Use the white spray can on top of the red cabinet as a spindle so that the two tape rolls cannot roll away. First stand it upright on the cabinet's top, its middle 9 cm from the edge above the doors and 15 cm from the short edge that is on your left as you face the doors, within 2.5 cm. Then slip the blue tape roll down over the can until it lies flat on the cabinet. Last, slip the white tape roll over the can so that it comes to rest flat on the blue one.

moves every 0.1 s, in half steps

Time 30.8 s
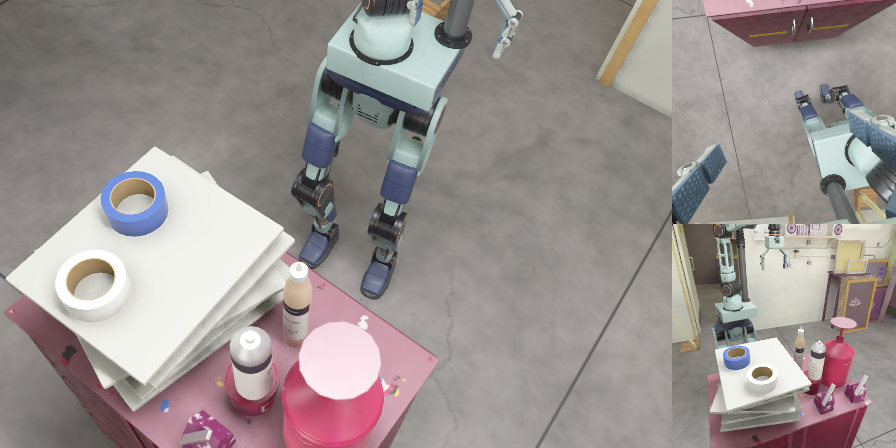C557 R565691472500600501411500546138e546640555

hold
R499500496
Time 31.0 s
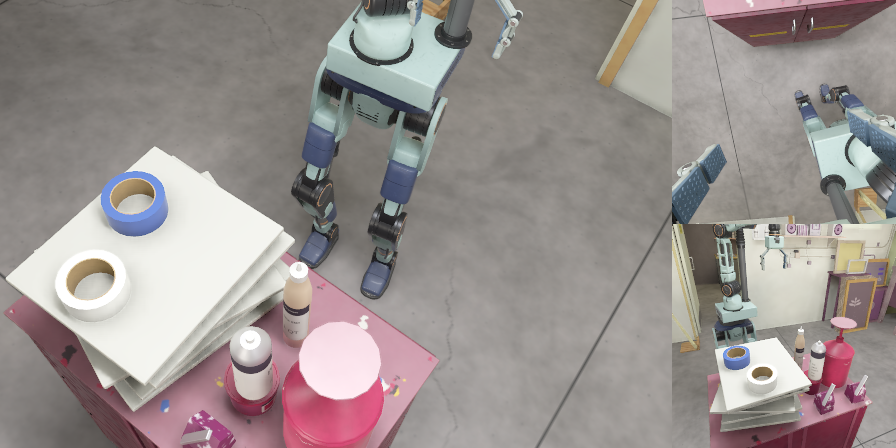C557 R565691472500600501411500546138e546640555

R489502478496502501500
R473506447488506505500
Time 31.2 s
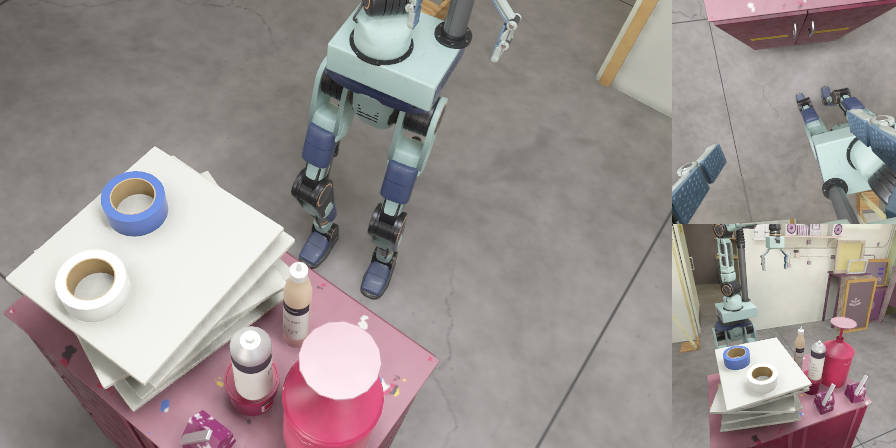C557 R563691469499600499412500547138e546640554

R469512424485502505500
R474524409485494505500
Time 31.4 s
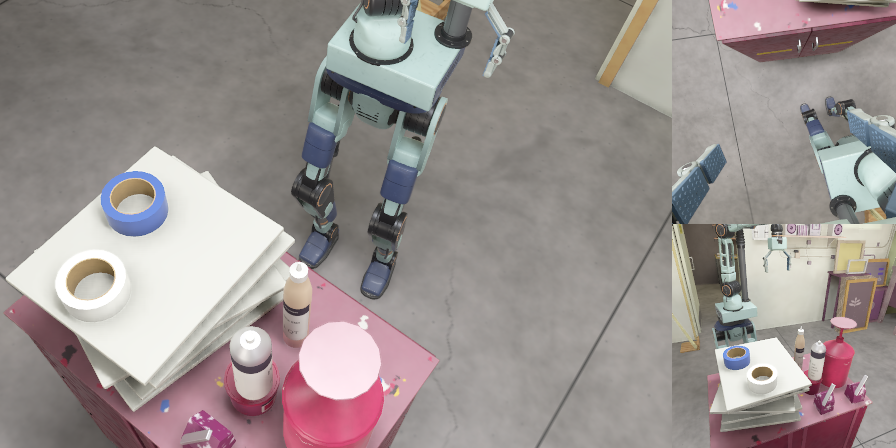C557 R560693460498600493412501547138e547640550

R474538393487486506500
R465546377484482506500
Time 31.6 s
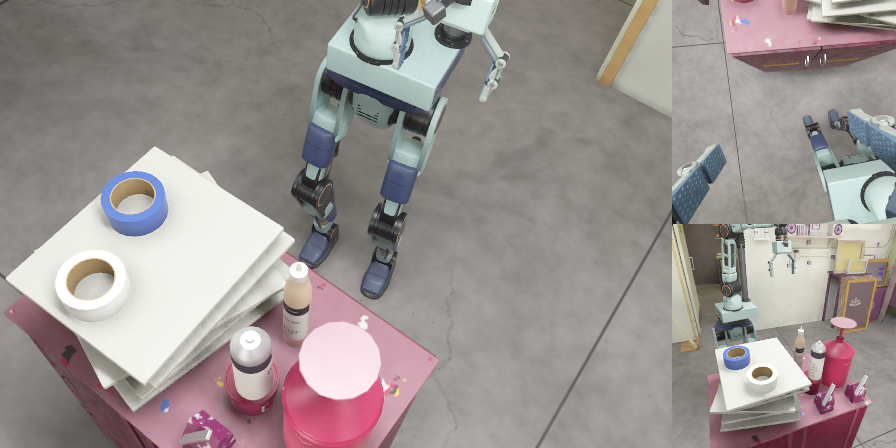C557 R557697448496599489409501542138e548641543

R450556363481480506500e493512422
R438562355480478504500e478516416
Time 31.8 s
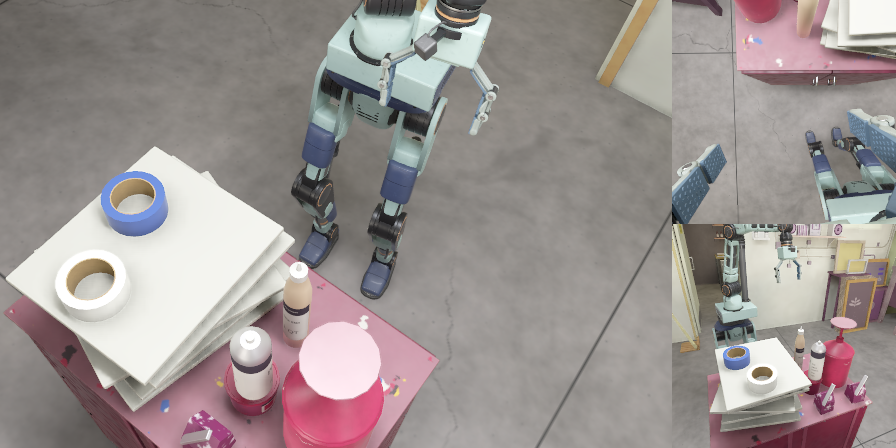C557 R551703434495598483406501535138e548642535

R420570347477476504500e462522411
R410574348474474504500e452528414
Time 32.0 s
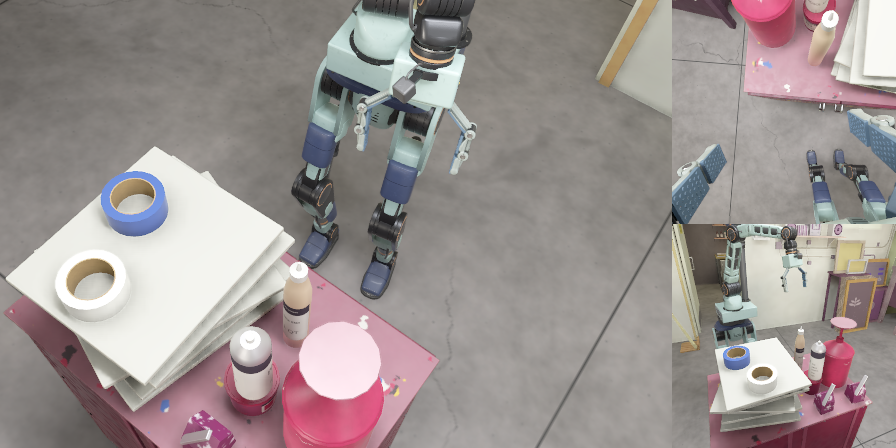C557 R542711417496597475403502526138e544644524

R400574357474476504500e440536422
R390568370471478504500e430540431
